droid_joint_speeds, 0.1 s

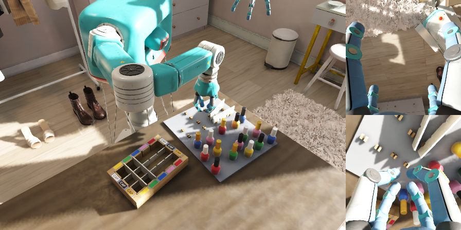R joints 83 68 -75 121 94 -84 112, 400 -239 102, 1 0 -100, 74 -67 1, 18, tips 0 -15 123, 16 0 123, 0 16 124, -16 0 123. L joints 115 57 -82 87 -63 98 -35, 476 194 302, 0 0 -100, 0 -100 0, 126, tips 0 73 123, 73 0 123, 0 -73 123, -73 0 123. Torso joints 375. Base. Camera 518 -907 692, -25 69 -68, 94 33 -1

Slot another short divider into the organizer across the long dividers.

[0.16, -0.79, -0.14, -0.62, -0.06, 0.03, 1.01, 0.86, 0.000, 0.000, 0.000, 0.000, 0.000, 0.000, 0.000, 0.000, 0.000, 0.000, 0.000, 0.000, 0.00, 0.00, 0.00, 0.01, 0.00, -0.01, 0.01, 0.00, 0.000, 0.000, 0.000, 0.000, 0.000, 0.000, 0.000, 0.000, 0.000, 0.000, 0.000, 0.000, 0.003, 0.000, 0.000, 0.00]
